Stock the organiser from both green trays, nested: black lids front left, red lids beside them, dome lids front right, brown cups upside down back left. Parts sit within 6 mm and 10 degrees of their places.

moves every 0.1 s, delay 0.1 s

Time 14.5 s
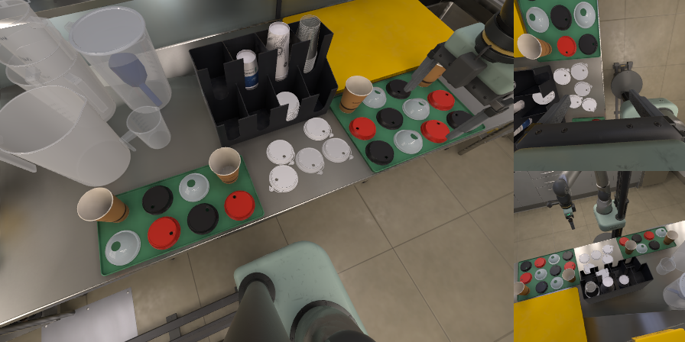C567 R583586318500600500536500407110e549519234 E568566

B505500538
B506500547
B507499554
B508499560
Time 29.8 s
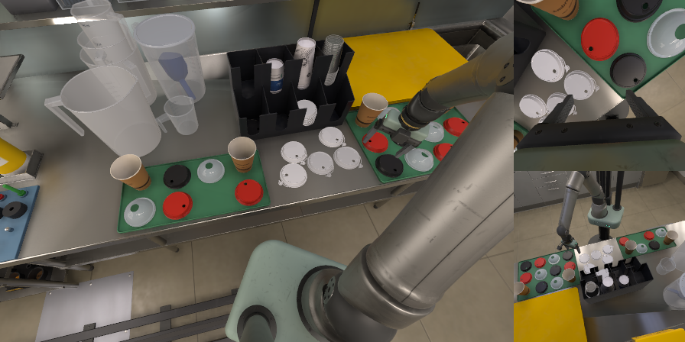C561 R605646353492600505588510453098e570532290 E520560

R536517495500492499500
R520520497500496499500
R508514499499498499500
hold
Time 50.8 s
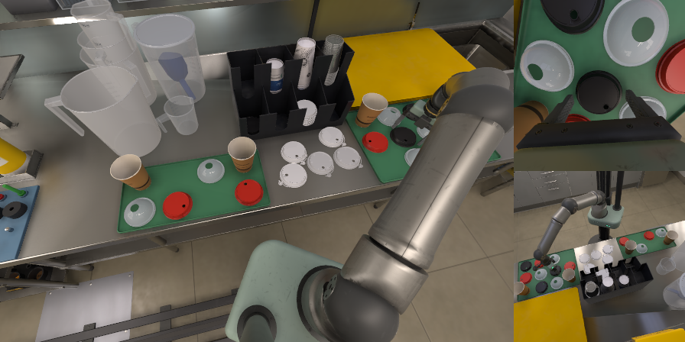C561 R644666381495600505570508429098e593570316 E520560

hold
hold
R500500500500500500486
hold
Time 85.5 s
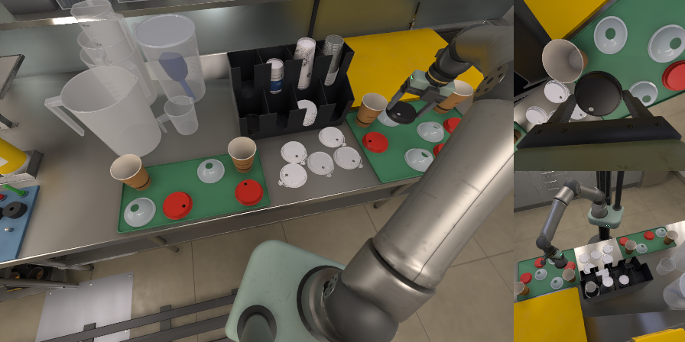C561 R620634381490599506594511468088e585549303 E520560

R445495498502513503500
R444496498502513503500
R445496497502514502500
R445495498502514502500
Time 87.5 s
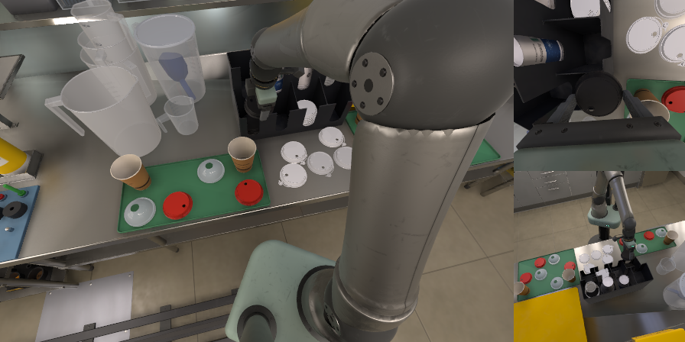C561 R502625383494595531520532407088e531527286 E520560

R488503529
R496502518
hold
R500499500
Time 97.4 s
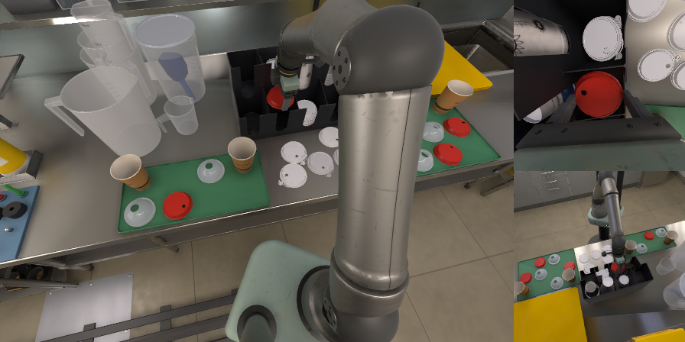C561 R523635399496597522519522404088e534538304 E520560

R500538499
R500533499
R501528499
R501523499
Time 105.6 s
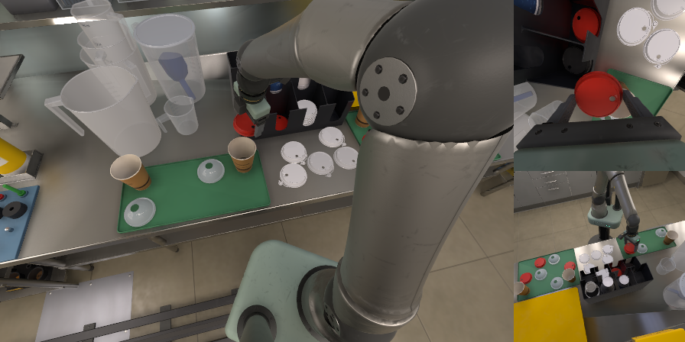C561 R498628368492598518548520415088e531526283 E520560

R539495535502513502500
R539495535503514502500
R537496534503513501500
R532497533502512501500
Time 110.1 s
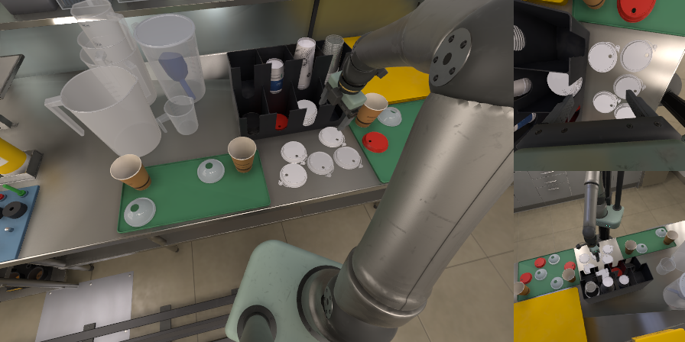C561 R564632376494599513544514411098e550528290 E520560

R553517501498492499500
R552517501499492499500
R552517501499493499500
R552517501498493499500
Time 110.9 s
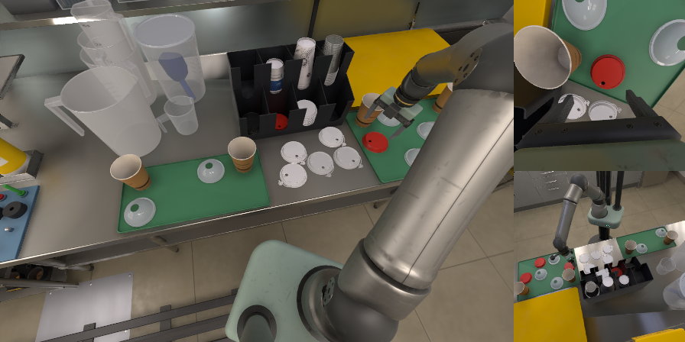C561 R610648376495600506563508423098e573542303 E520560

R514519500500498500500
R505509501
hold
hold
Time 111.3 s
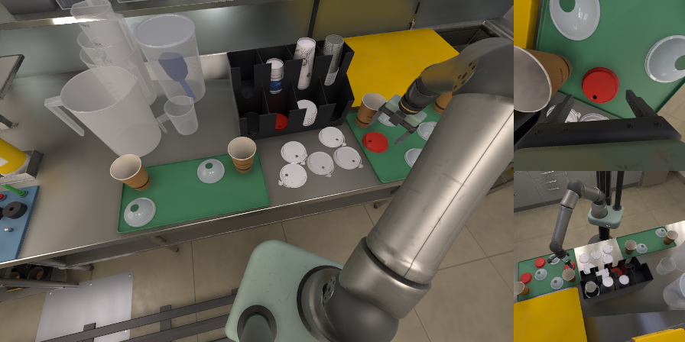C561 R616654376495600506565508425098e579548307 E520560

hold
hold
R499509499
R499519499
R500523500
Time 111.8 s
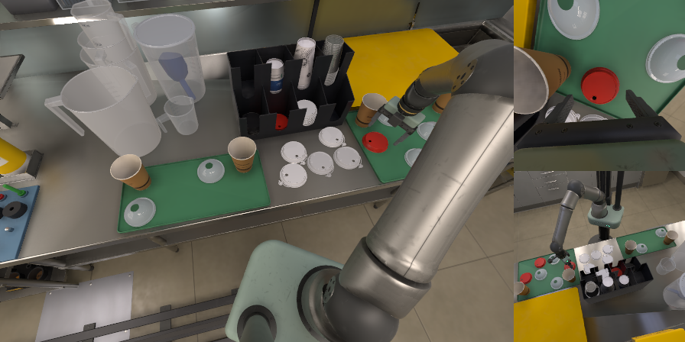C561 R615657376495600506565508425098e579548307 E520560

R501521500
R500518500
R500515500
R500508500
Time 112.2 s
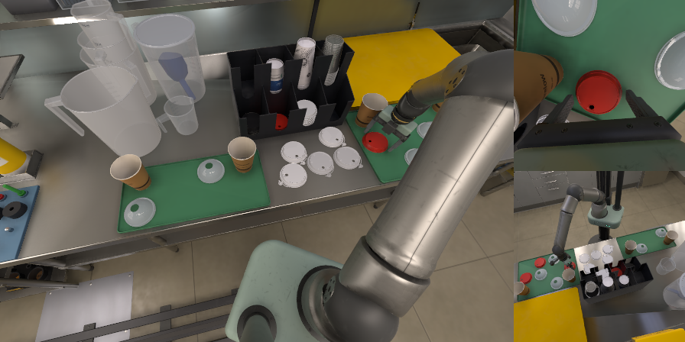C561 R615666376495600506565508425098e581552310 E520560

R500502500
hold
hold
R500500500500500500486
hold
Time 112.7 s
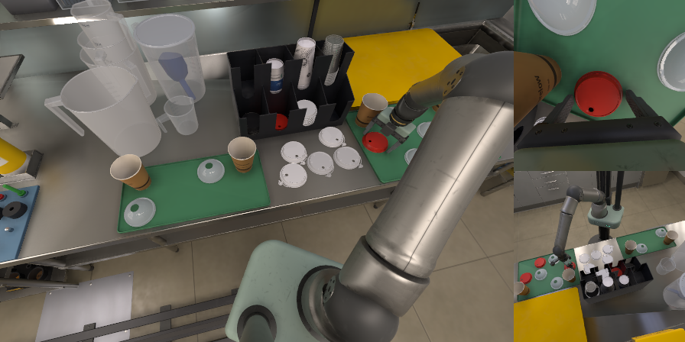C561 R616667376495600506565508425098e581553311 E520560

hold
R500501500
hold
R500499500500500500494
R500496500
R500486500
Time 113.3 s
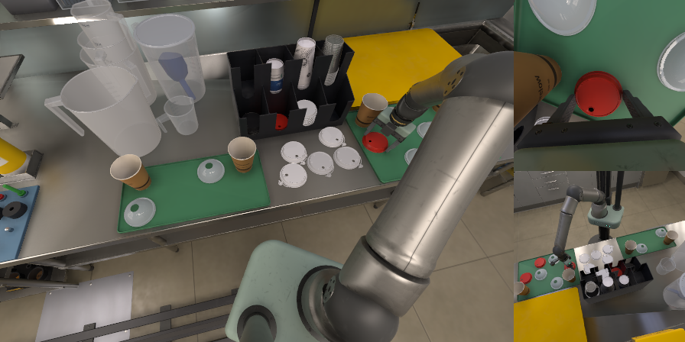C561 R616667376495600506565508425088e581553310 E520560

R500475500
R499461500
R497451500
R490449500500502500500
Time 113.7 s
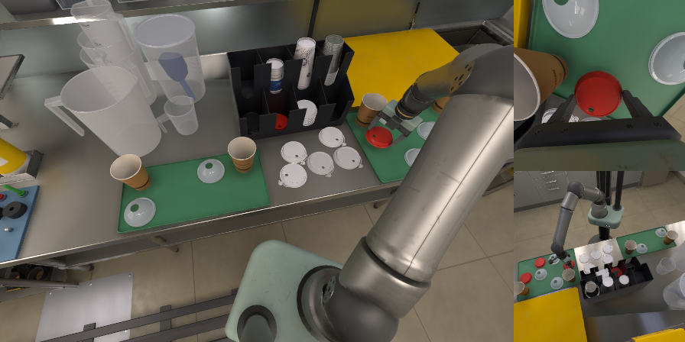C561 R615656375495600506565508425087e579548307 E520560

R480455499501504501500
R467465498502505501500
R457474498503507502500
R450483498503509502500
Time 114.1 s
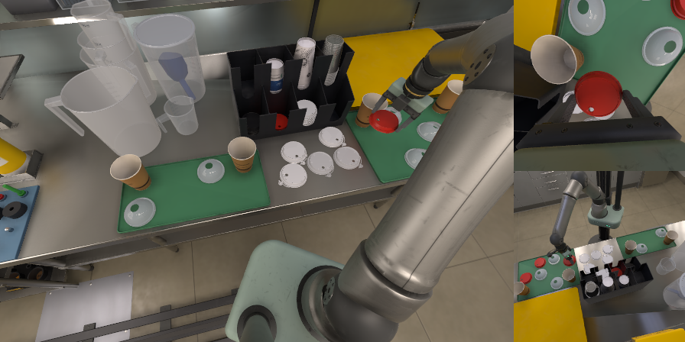C561 R607637375495599509561510422087e571538299 E520560

R447490498503509502500
R445493497504509502500
R446493497504509502500
R446492497504509502500
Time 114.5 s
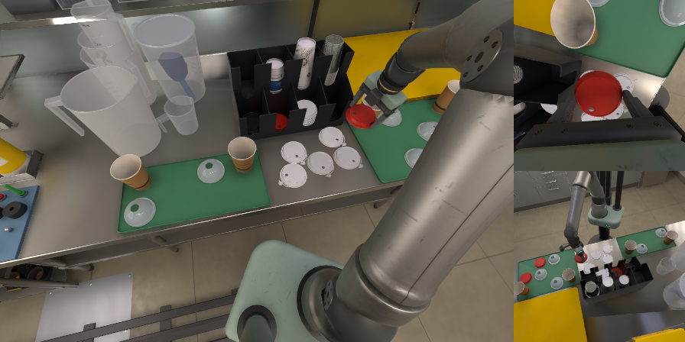C561 R584631375494599515549516415087e559530291 E520560

R446492498503509502500
R446492498503509503500
R446492498504509503500
R446493499504509502500
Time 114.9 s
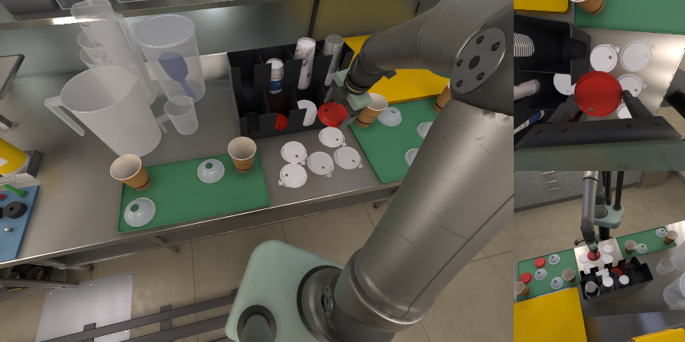C561 R560627374493597521536522409087e550525284 E520560

R446493502504508502500
R450495512503508502500
R454497522503507502500
R463501535502505501500
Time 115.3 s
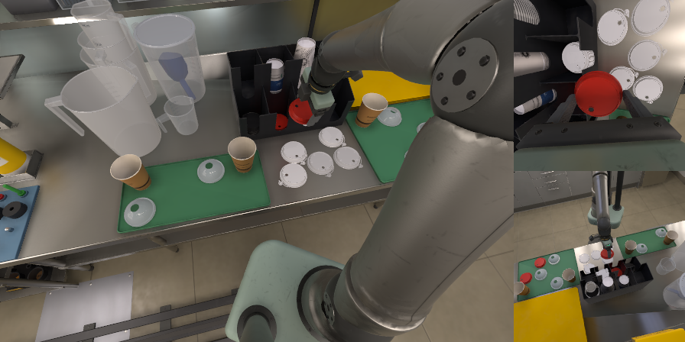C561 R536624376494596528523528407087e542524281 E520560

R473503543502503501500
R483504541
R490504532e497515526
R496502518e501509515
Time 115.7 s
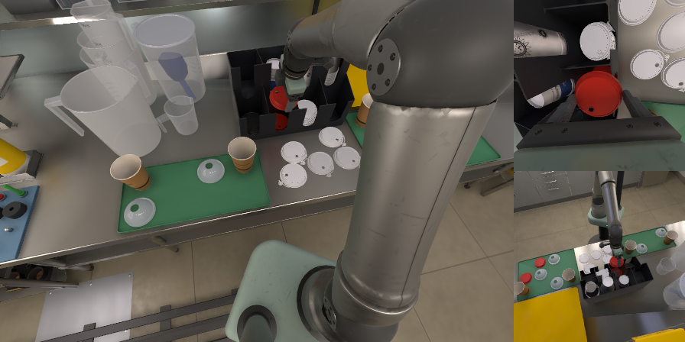C561 R524625393494595530518531406087e537531294 E520560

hold
hold
hold
R500505503495500499500
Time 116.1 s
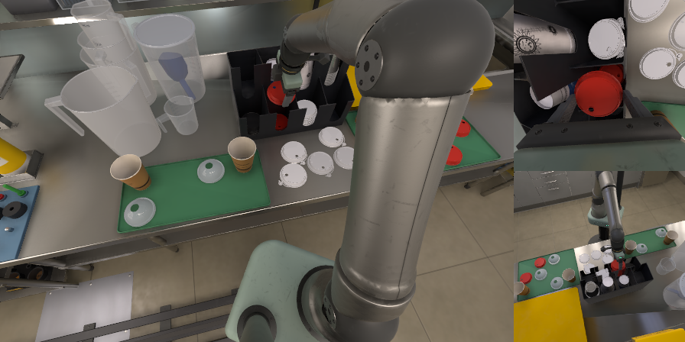C561 R523626397494595531518531407087e537533298 E520560

R500512505492500498500
R500523505493500498500
R500529502496500499500
R500536500
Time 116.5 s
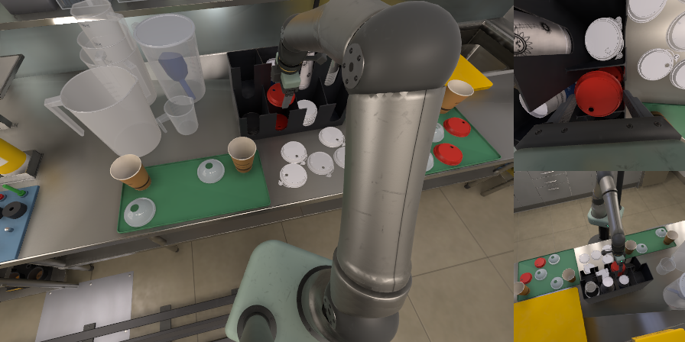C561 R523631399496597522519523404087e536537304 E520560

R500540499499500500500
R500537499
R500532499
R500526499
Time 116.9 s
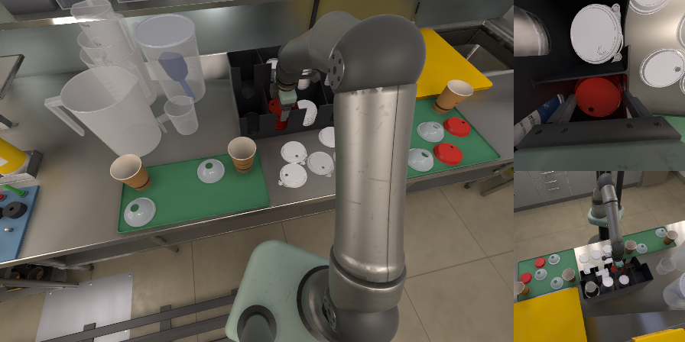C561 R523648399496598520519521404087e535543310 E520560

R500520500
R500511500
hold
R500500500
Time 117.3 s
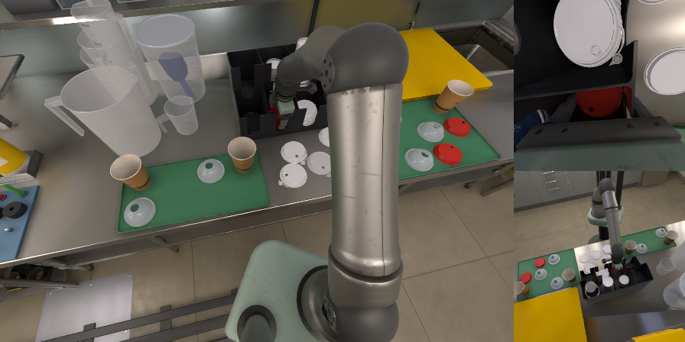C561 R523656399496598520519521404087e534546313 E520560

hold
R500500500500500500510
hold
hold
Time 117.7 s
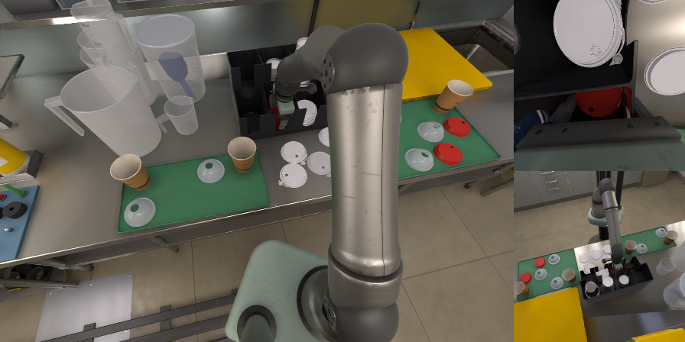C561 R523657399496598520519521404097e534546314 E520560

hold
R501498499
R501485497
R501471494
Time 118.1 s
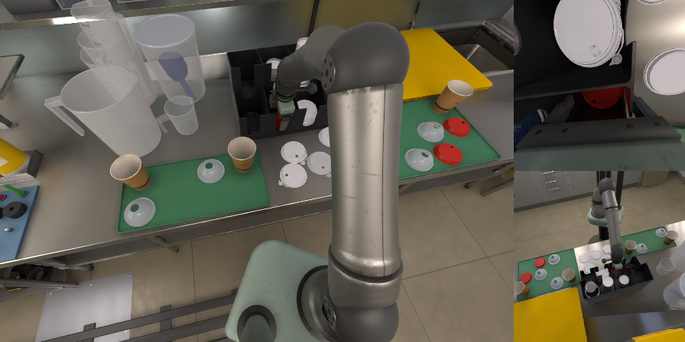C561 R523656398496598520519521404097e535546313 E520560

R502459490
R503453488
R503451483500499500500
R505456477499496499500
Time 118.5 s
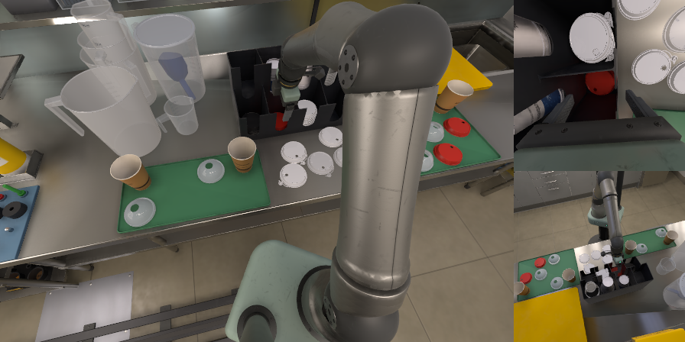C561 R524637394496598521519521404097e536538304 E520560

R512466468499492499500
R520477463499490499500
R532488467499488499500
R542496476498486499500
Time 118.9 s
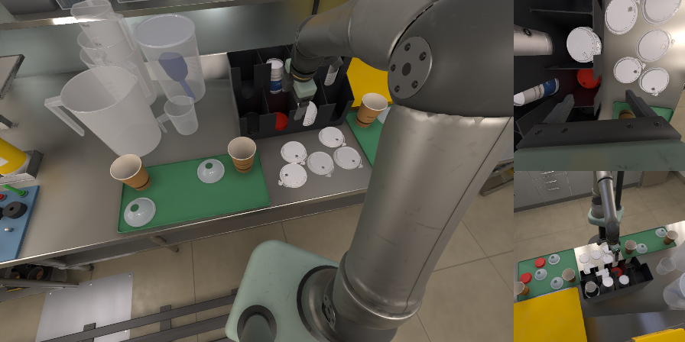C561 R530623380495598520531520407097e540528289 E520560

R549504485498487499500
R551508492499488499500
R551510496499488499500
R551510496499488499500
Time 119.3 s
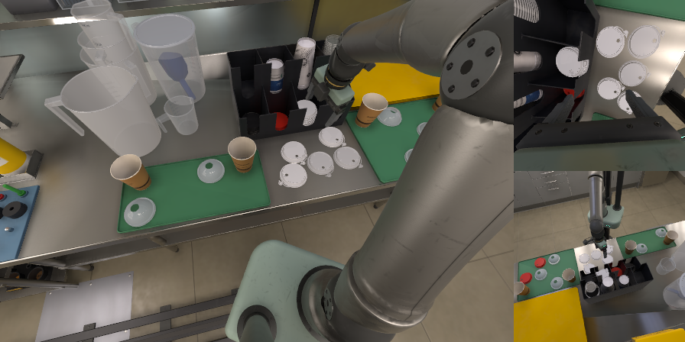C561 R552625373492598517549518415097e547525283 E520560

R551509496499489499500
R552509496499489499500
R552510496499489499500
R551510496499489498500
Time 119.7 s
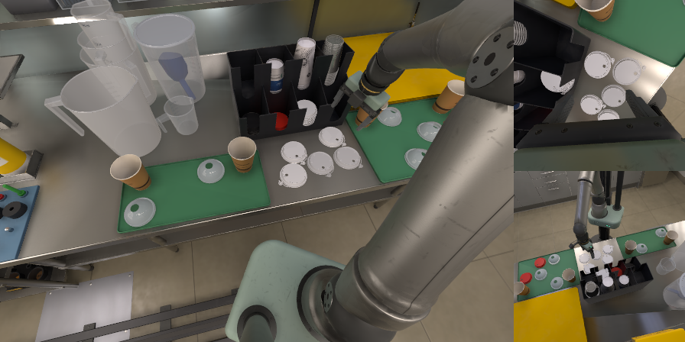C561 R575629371491599514564516425097e556527286 E520560

R551510496499488498500
R551510496499488499500
R552510496499489499500
R551510496499489499500
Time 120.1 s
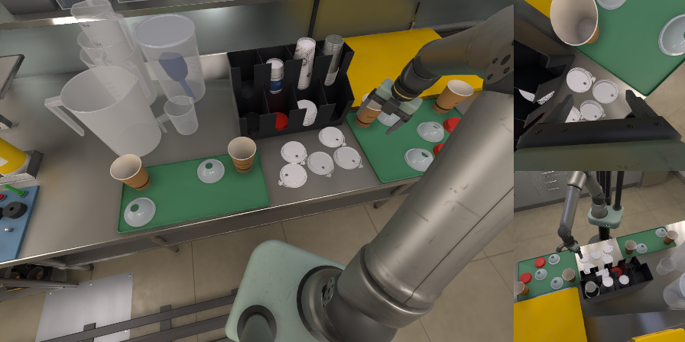C561 R597634369490599511576514437097e566532291 E520560

R551510496500489499500
R552510496500489499500
R552510496499488498500
R551510496499488498500
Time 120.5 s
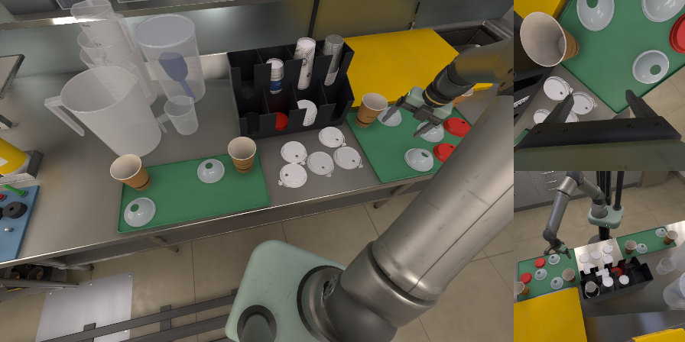C561 R620638367490599508586513451097e579538295 E520560

R551509496499489499500
R551510496499489499500
R551510496500489499500
R551510496500489499500
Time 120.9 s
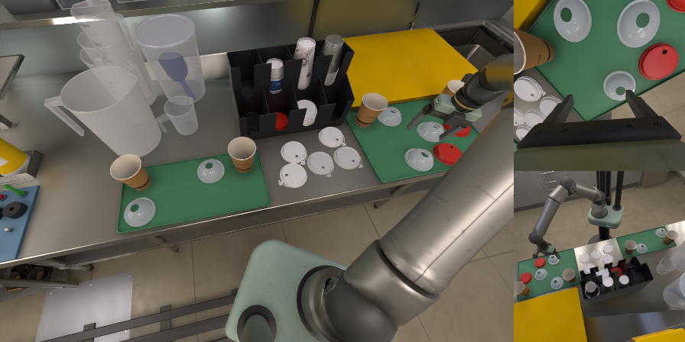C561 R643642365490599505594511467097e592549298 E520560

R552510496499489498500
R552511496499488498500
R551510496499488499500
R549511496500490499500
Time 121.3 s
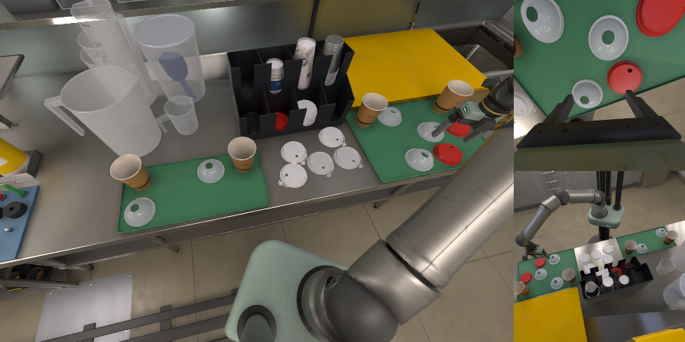C561 R666647362491600502598509485097e605564301 E520560

R535517498500493499500
R519521499500496499500
R508514500500498499500
R503504500
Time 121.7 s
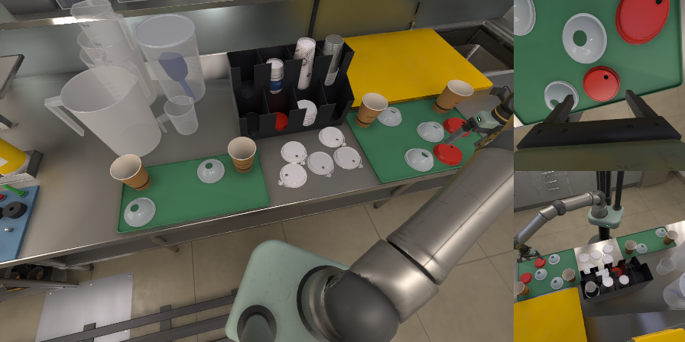C561 R679654361491600500599509494097e615583303 E520560

hold
hold
R500509501
R500519502
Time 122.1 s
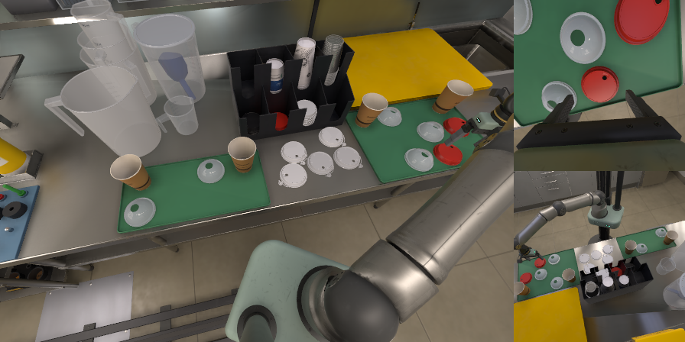C561 R679655361492600501600508494097e615584303 E520560

R499523502
R499521501
R500518500
R500516500
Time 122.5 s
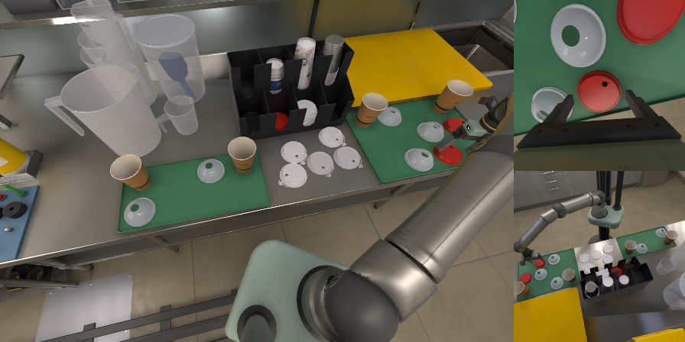C561 R679664362492600500600508494097e616587304 E520560

R500509500
hold
hold
R500500500500500500486
hold
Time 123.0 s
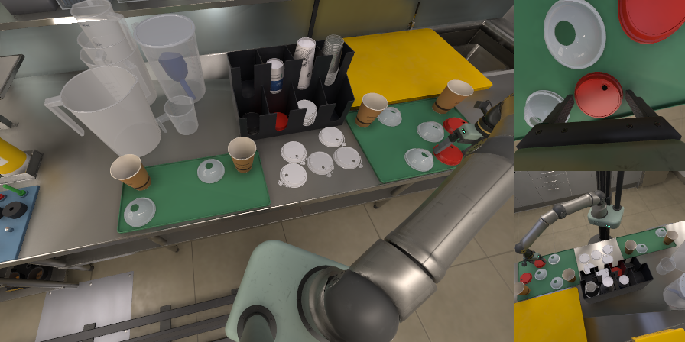C561 R679667362492600500600508494097e616589304 E520560

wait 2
R500500500500500500494
R500498500
R500495500
R500486500
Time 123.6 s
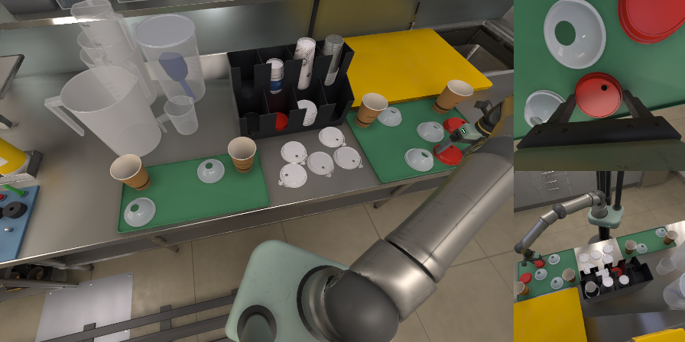C561 R679667362492600500600508494088e616589304 E520560

R498477500
R489473501500503500500
R478474503501506501500
R464479504501509502500
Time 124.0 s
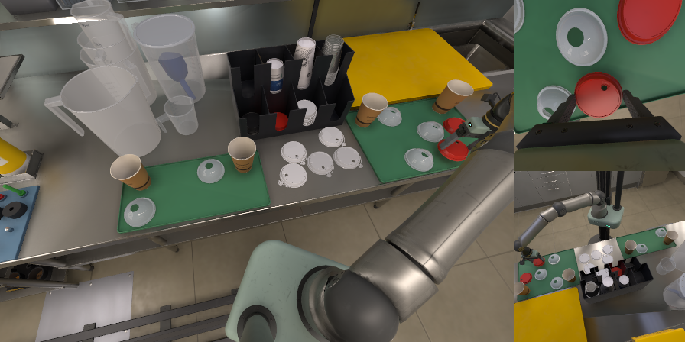C561 R677658362492600501599508493088e614583303 E520560

R453485505501511502500
R447488507502512502500
R446489507502513503500
R446489506502513503500
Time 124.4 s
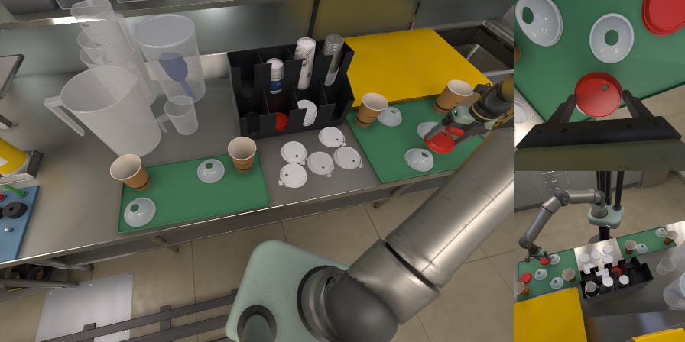C561 R658651365490599505597511477088e604562301 E520560

R445489506501513503500
R446488506501513503500
R447489507502513502500
R447489507502513502500
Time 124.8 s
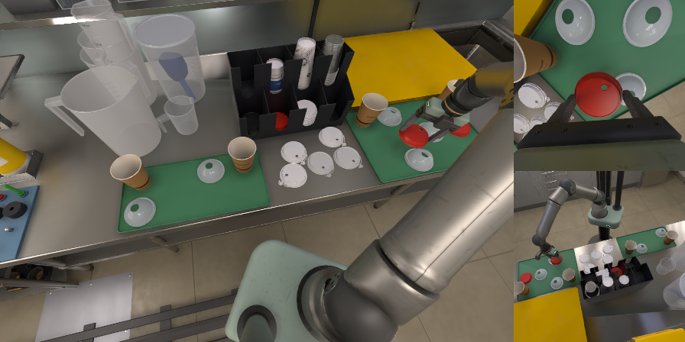C561 R634646368488599509590515458088e591548298 E520560

R446489507502513503500
R446489507502513503500
R446488506501513502500
R447489506501513502500
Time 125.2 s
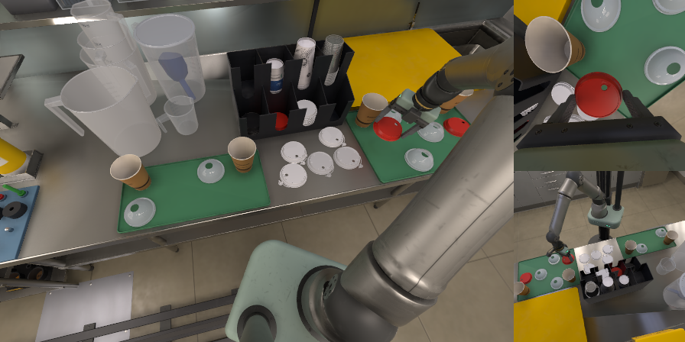C561 R610641371487598515579519441088e577538295 E520560

R447489507502513503500
R447489507502513503500
R446489507502513502500
R446489507502513502500
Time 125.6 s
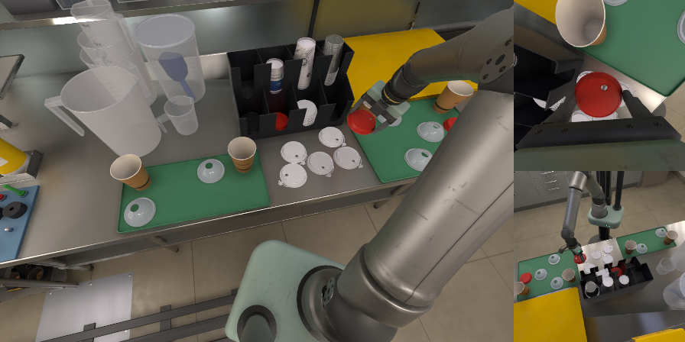C561 R587636375488597520565523427088e565531291 E520560

R447489506502513503500
R447489506502513503500
R447489507502513502500
R447489507502513502500
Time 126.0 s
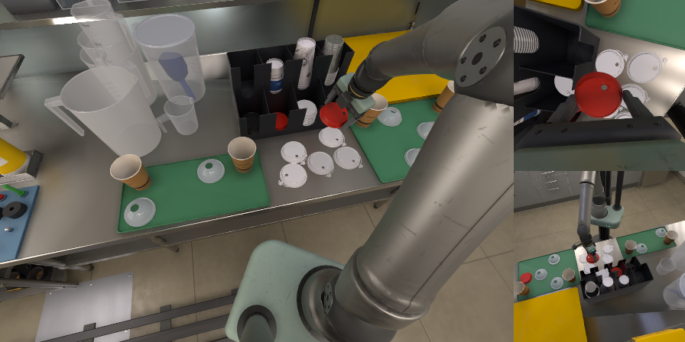C561 R563632378489596526548528417088e553527287 E520560

R447489507502513502500
R448489508501513503500
R449490512501512503500
R458494521502510502500
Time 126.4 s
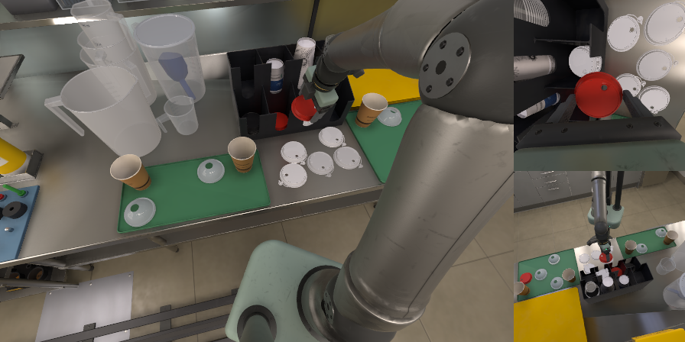C561 R539627381492595530529531410088e543526285 E520560

R466498529501507501500
R478502533501504501500
R488503530
R496502518
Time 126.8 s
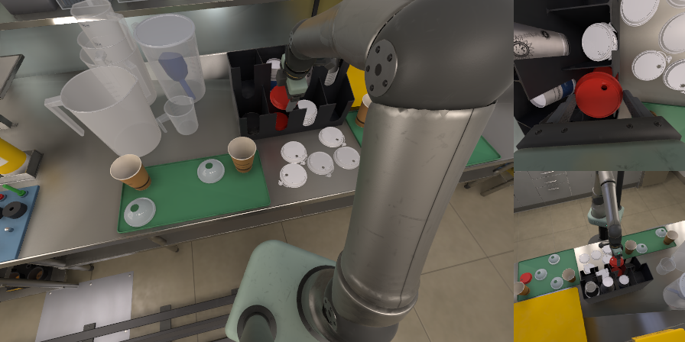C561 R525625393493595532518533407088e536530293 E520560

R499501506500500500500
hold
hold
R500504502496500499500
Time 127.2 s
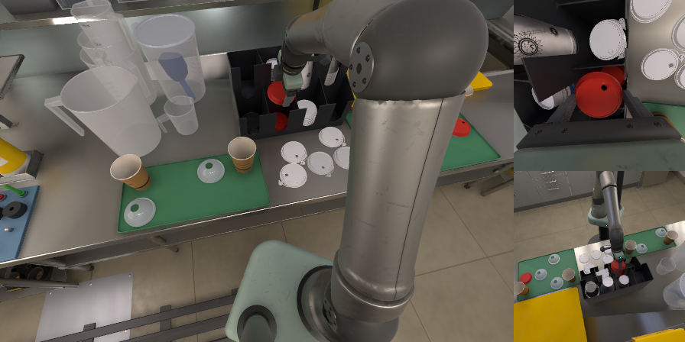C561 R523626398493594532518533407088e535533297 E520560

R500510503491500498500
R499521504491500498500
R499529503494500498500
R500536501497500499500
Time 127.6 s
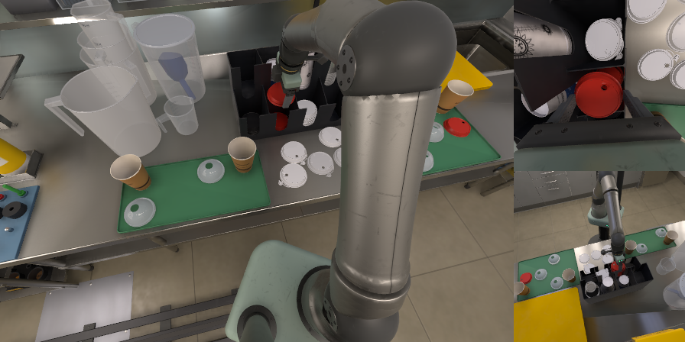C561 R523631399495597523518524405088e534537303 E520560

R500540500
R501538499
R500533498
R500527499
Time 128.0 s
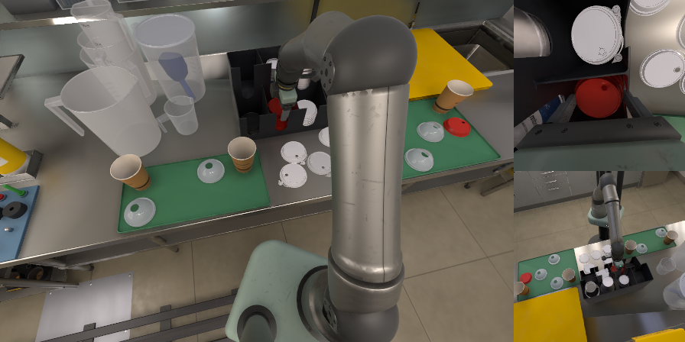C561 R523647399496598520519521404088e533543310 E520560

R500520499
R500512500
hold
hold
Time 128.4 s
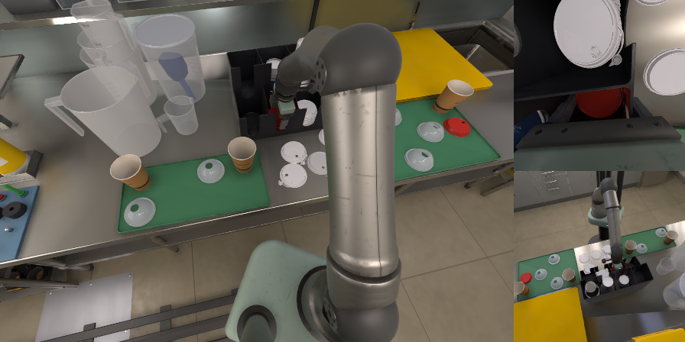C561 R523656399496598520519521404088e532546313 E520560

hold
R500500500500500500510
hold
hold
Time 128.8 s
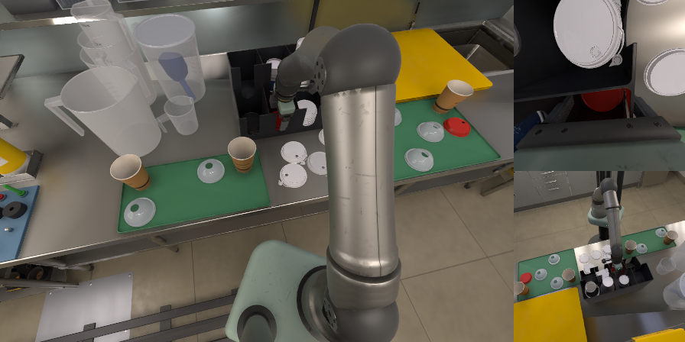C561 R523657399496598520519521404098e532546313 E520560

hold
R501491498
R501477495
R501463492e507481481
